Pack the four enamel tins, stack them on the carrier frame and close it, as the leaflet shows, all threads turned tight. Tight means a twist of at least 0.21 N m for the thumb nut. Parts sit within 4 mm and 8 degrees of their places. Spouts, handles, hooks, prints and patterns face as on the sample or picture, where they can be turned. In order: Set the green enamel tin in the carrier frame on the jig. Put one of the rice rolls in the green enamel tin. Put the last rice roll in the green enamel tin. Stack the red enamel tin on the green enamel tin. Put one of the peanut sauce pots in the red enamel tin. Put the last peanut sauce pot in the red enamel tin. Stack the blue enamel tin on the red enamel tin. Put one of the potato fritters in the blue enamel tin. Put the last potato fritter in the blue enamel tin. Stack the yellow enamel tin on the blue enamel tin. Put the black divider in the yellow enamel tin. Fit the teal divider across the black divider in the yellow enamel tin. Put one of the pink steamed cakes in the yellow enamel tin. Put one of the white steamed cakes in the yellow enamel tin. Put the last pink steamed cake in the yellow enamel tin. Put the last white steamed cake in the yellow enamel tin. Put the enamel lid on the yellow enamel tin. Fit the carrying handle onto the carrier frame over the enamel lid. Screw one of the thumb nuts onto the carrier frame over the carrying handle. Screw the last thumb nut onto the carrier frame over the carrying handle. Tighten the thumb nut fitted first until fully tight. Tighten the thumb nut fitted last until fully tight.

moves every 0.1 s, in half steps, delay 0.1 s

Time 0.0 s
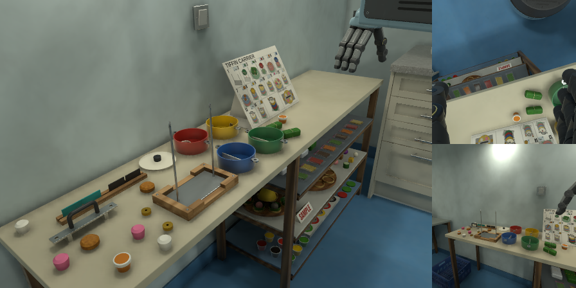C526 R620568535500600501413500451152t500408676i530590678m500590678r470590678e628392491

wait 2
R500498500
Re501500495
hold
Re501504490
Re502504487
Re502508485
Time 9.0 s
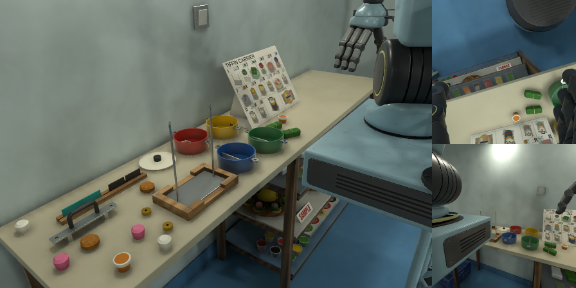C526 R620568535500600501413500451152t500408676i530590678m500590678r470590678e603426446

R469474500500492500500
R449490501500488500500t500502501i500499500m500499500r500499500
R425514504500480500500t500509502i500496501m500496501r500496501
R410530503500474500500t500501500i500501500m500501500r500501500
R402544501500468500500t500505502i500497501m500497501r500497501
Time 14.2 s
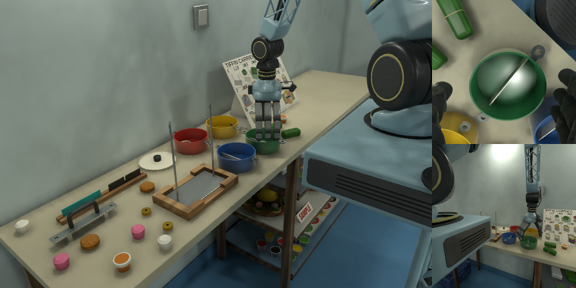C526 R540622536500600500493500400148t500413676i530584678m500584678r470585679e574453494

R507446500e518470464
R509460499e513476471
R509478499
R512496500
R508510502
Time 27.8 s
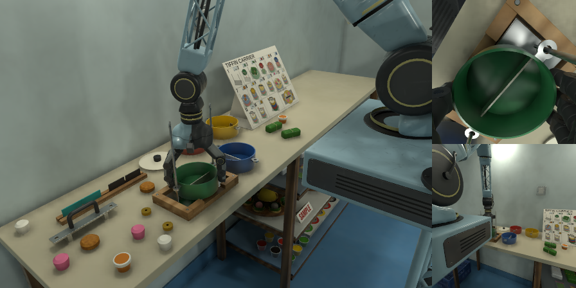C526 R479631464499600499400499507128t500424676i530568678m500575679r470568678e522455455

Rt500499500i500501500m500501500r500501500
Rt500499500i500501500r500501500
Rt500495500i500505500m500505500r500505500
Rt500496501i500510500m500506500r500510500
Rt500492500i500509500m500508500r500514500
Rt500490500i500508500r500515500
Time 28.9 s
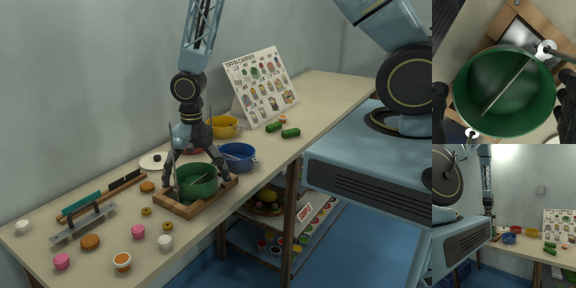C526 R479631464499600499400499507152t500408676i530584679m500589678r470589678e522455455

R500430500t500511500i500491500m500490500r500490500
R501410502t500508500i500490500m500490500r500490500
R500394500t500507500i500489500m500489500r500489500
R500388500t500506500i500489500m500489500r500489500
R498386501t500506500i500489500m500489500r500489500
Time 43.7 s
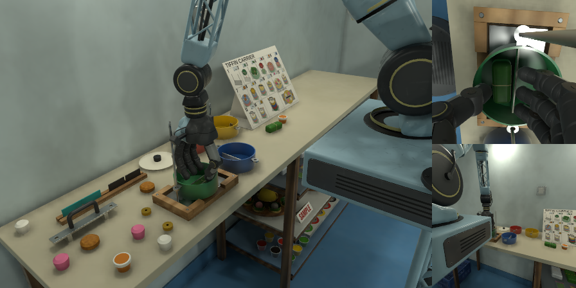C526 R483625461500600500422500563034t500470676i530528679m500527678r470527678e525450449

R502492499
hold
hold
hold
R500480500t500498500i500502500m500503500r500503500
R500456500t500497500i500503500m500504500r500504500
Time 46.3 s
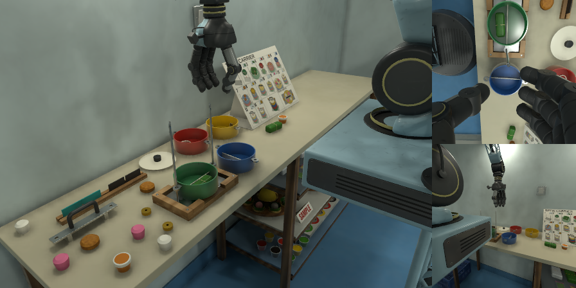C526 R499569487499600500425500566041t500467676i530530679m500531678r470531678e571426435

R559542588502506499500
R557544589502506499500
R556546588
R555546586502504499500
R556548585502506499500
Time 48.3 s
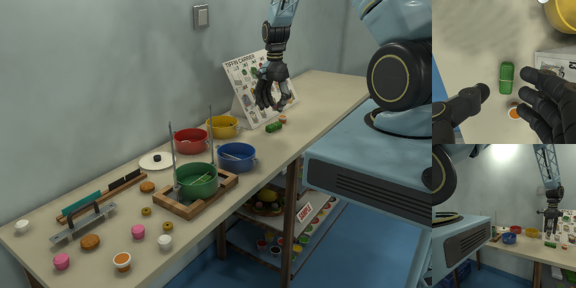C526 R552617569500600499437500577041t500467676i530530679m500531678r470531678e568458499

R507508512
R502504503
hold
hold
R500516500
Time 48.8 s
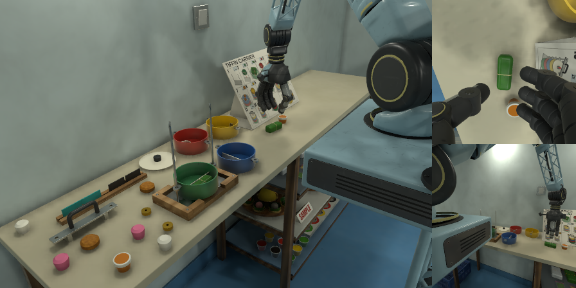C526 R554619572500600500437500577041t500467676i530530679m500531678r470531678e568461502

R500536500
R498554501
R498558501
R500554500
R502546499501500502500
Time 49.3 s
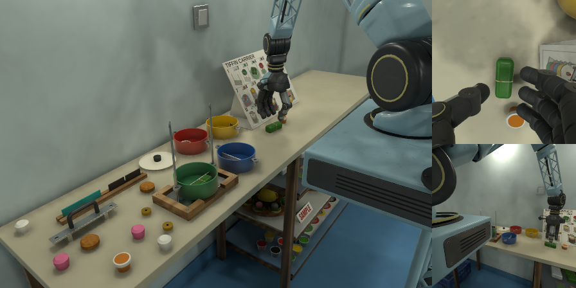C526 R554629572500600500437500577041t500467676i530530679m500531678r470531678e567466506

R502534499
R502524499
hold
R500504500
hold
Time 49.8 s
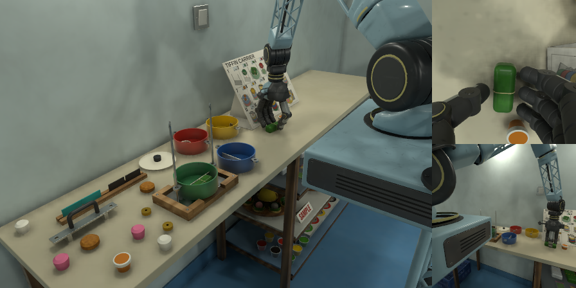C526 R554637572500600500437500577041t500467676i530530679m500531678r470531678e567471511

hold
Rt500505500i500495500m500496500r500496500
Rt500506500i500493500m500494500r500494500
Rt500506500i500493500
Rt500506500i500493500m500494500r500494500
Rt500501499i500498499m500494499r500494499
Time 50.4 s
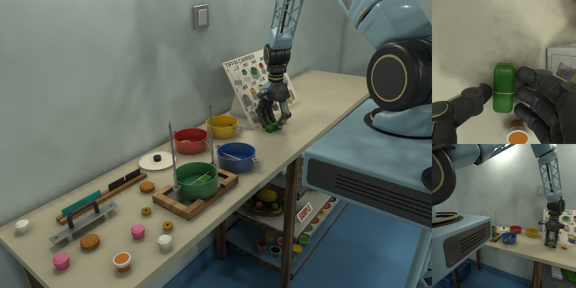C526 R554637572500600500437500577032t500472676i530525679m500527678r470527678e567472511

Rm500494500r500499500
Rt500505498i500496498m500499499r500498499
Rt500507498i500496499
hold
Rt500506499i500497500
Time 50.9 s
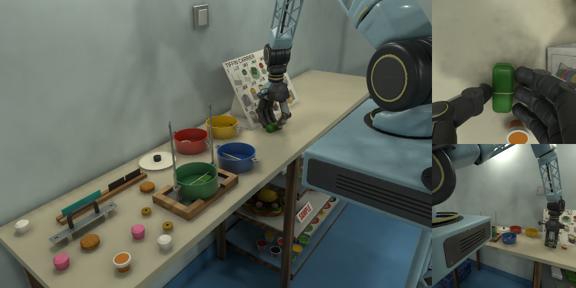C526 R554637572500600500437500577029t500472676i530523678m500524678r470525678e567472511

Rt500505499m500498500
hold
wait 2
R499482498
R499462498
R492452498500496500500
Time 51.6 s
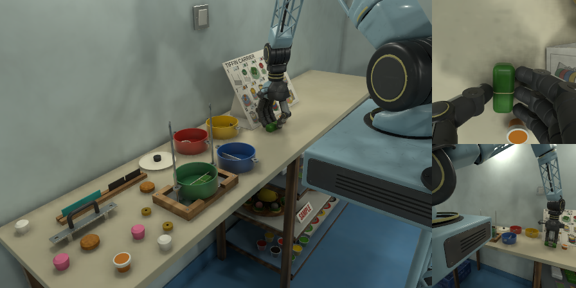C526 R553635572499600500437500577029t500473676i530524679m500525678r470525678e567471510

R482456497500490500500
R464460491500482500500
R452458482500472500500
R446456472500466500500
R445454468500462500500
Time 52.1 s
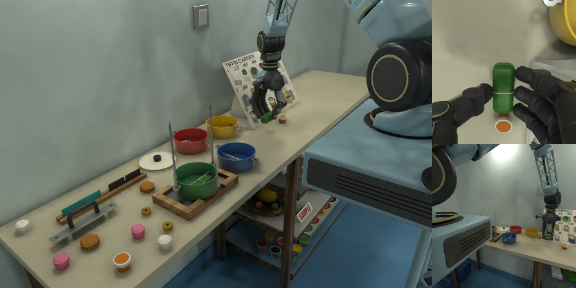C526 R546624569499600501425499567029t500473676i530524679m500525678r470525678e566464504

R449456463499460498500
R449456463497460499500
R453460465498462501500
R458460465498462501500
R460462461500462500500
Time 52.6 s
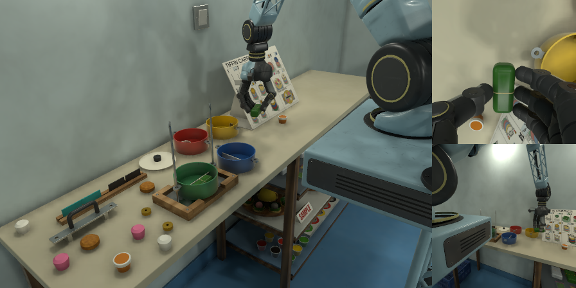C526 R534614561500600500408500540029t500473676i530524679m500525678r470525678e565456495

R460462461500462500500
R461464463500462500500
R464464464498460501500
R463466462498460501500
R464466464498462501500
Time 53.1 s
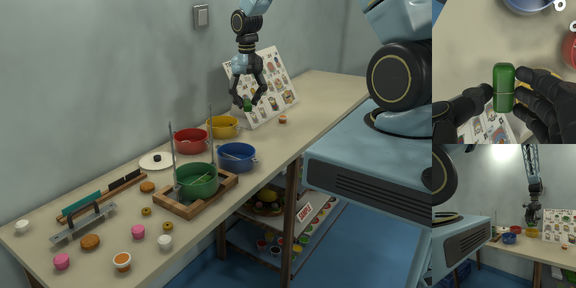C526 R523603550500600500400500502029t500473676i530524679m500525678r470525678e566449487

R464468464500462500500
R465468462500462500500
R466470460500462500500
R465468462498460501500
R465470462498460501500
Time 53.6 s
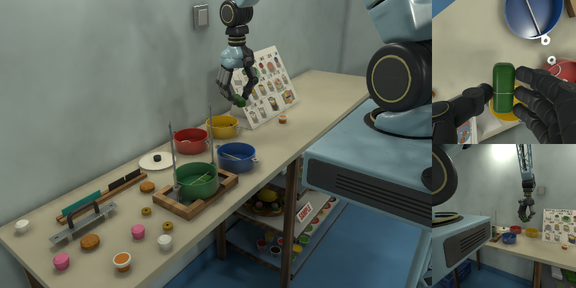C526 R514595540500600501405500468029t500473676i530524679m500525678r470525678e568444480

R468470463498462501500
R467470461500462500500
R469472460500462500500
R468472459500462500500
R469472460498462501500
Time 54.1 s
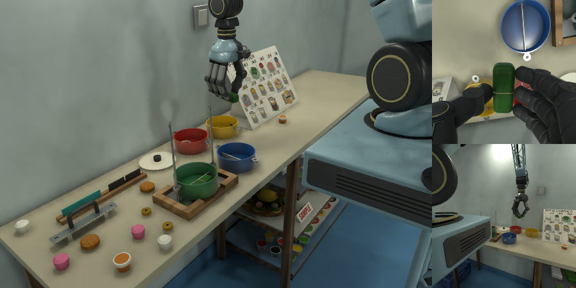C526 R506588530500600500422500438029t500473676i530524679m500525678r470525678e569441475

R466474460498460501500
R469474460499460498500
R468474459500462500500
R467474457498462501500
R470476458498462501500
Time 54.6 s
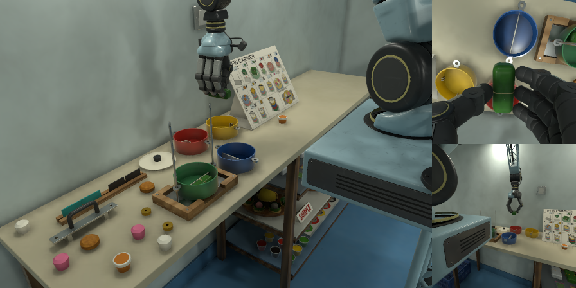C526 R497581520500600500448500414029t500473676i530524679m500525678r470525678e570438470

R470478458500462500500
R468478456500462500500
R467478454500460500500
R468478456498460501500
R468480452498462501500
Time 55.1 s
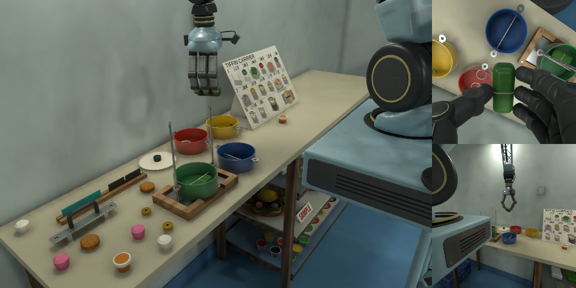C526 R489575508500600501481500402029t500473676i530524679m500525678r470525678e570436466

R469482449498462501500
R469486449500462500500
R469488449500462500500
R468490444500460500500
R470494443498460501500
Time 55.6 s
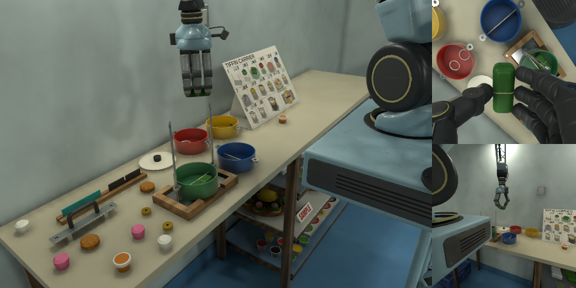C526 R482572497500600500512500401029t500473676i530524679m500525678r470525678e569435463

R471498441498462501500
R473506439498462501500
R474516438500462500500
R479528443500462500500
R484538447498462501500
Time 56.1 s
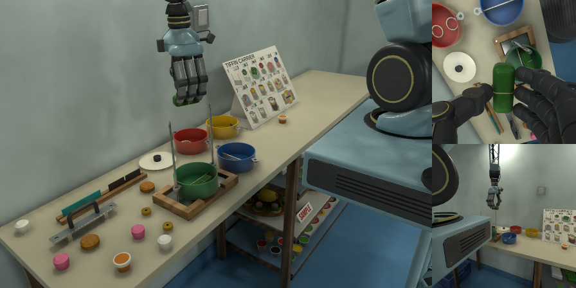C526 R474573480500600500549500413029t500473676i530524679m500525678r470525678e566436463

R492552453498462501500
R500564458500462500500
R508574467500464500500
R510580475500468500500
R510590489499480503500
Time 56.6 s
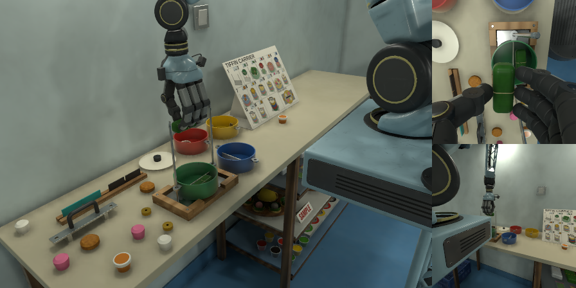C526 R473589469500600500575500434029t500473676i530524679m500525678r470525678e559441469

R504598495
R502594499500500500500
R500584500
R500570500
R500560500
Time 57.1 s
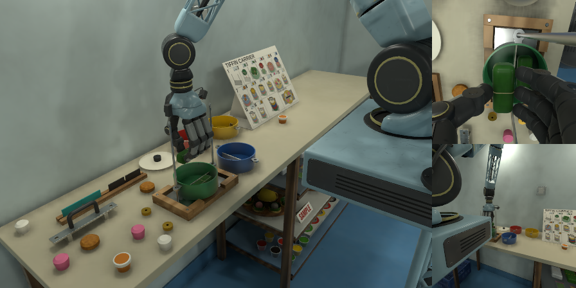C526 R474612468500600499579500438029t500473676i530524679m500525678r470525678e545451477

R503544501
R502530499
R500516500
hold
hold
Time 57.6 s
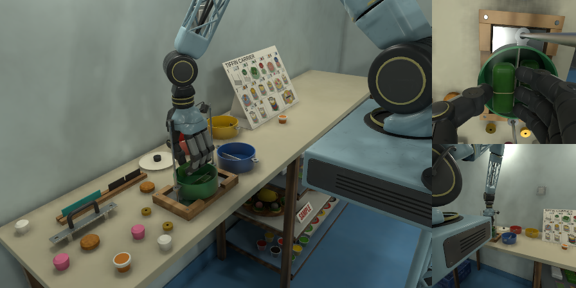C526 R474621468500600499579500438029t500473676i530524679m500525678r470525678e538457479

hold
hold
hold
R503510498
R506522499502502499500
R503526498
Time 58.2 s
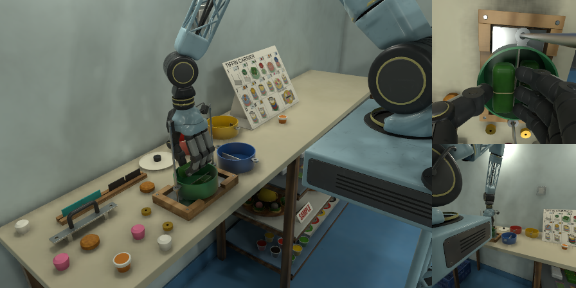C526 R475622468500600500578500438029t500473676i530524679m500525678r470525678e538457479

R500518500
R500510500501500502500
hold
hold
hold
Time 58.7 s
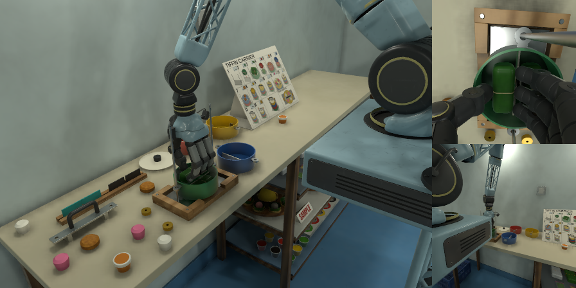C526 R475626468500600501578501437029t500473676i530524679m500525678r470525678e534459479

Rt500503499i500497499m500498499
Rt500501500i500499500m500499500r500499500
Rt500499500i500501500m500501500r500501500
hold
Rt500499500i500501500m500502500r500502500
Rt500499500i500501500
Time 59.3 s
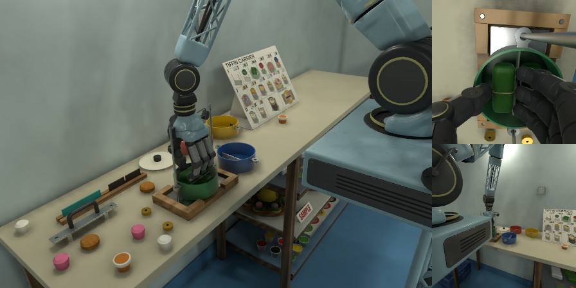C526 R475626468500600501578501437031t500471676i530525679m500526679r470526678e534459478

Ri500503500m500502500r500502500
Rr500501500
Ri500502500
Ri500501499
hold
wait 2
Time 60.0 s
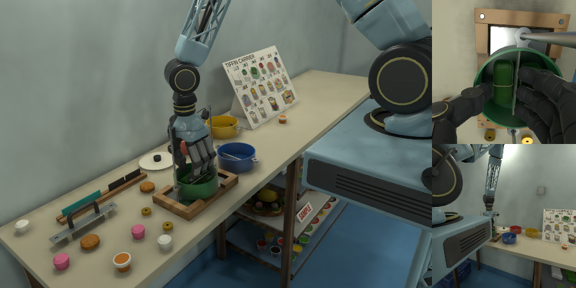C526 R475626468500600501578501437033t500471676i530527678m500528679r470528678e534459478

R500496500t500499499
R500494500
R500490500
R500490500
R500492500
Rt500501501
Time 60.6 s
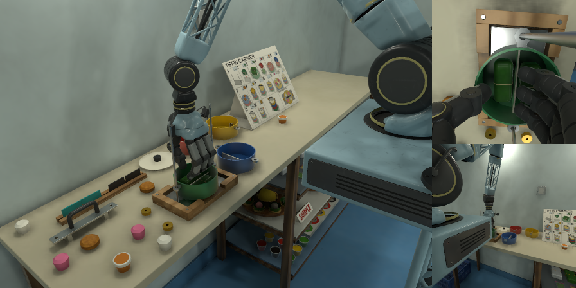C526 R475624468500600501578501437034t500470676i530528678m500528679r470528678e535458478

hold
hold
R496480500
R488460503
R473440514
R460434527
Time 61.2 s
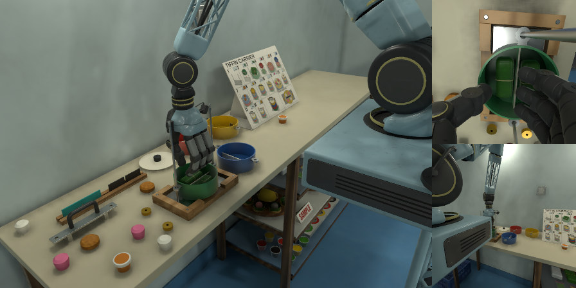C526 R474620468499600501578501437033t500471676i530528678m500528679r470528678e538456478

R456434550
R460442569499504498500
R467456588497516499500
R473470598498530501500
R484482604500536500500
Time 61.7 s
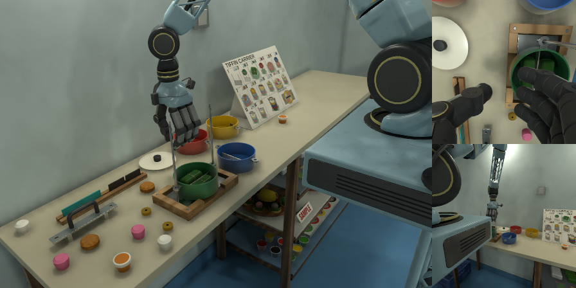C526 R464605482500600500575500434033t500471676i530528678m500528679r470528678e545455482

R490492600502538499500
R496502594500540500500
R501506591501540502500
R507508589503538501500
R509512588502538499500
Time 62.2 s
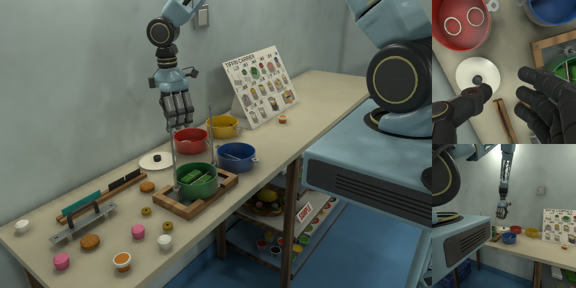C526 R461603507500600499548499413033t500471676i530528678m500528679r470528678e547459489

R514518588500538500500
R519522585501538502500
R526522578503534501500
R530524568502530499500
R532524556500526500500
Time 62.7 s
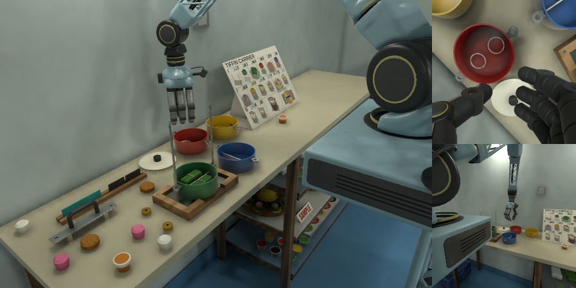C526 R465607529500600500517500401033t500471676i530528678m500528679r470528678e547465496

R534524545500520500500
R529518529503514501500
R525516518503510501500
R515508510500506500500
hold
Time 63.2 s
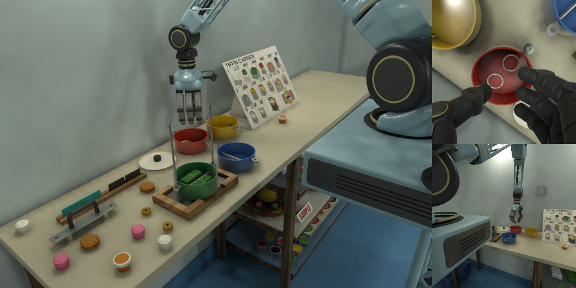C526 R473613539500600500500500400033t500471676i530528678m500528679r470528678e549467500

R499500498
hold
hold
hold
Rt500497501i500505501m500503501r500505501
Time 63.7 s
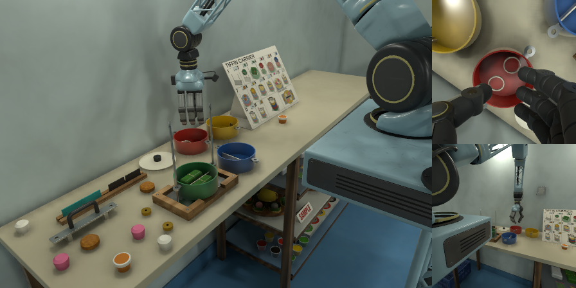C526 R473613540500600500499500400033t500471676i530528678m500528679r470528678e550468500

Rt500481505i500520504m500518504r500522503
Rt500459505i500555501m500539504r500555502
Rt500443500i500582485m500554500r500582485
Rt500451495i500568481m500543496r500574476
Ri500540482m500529494
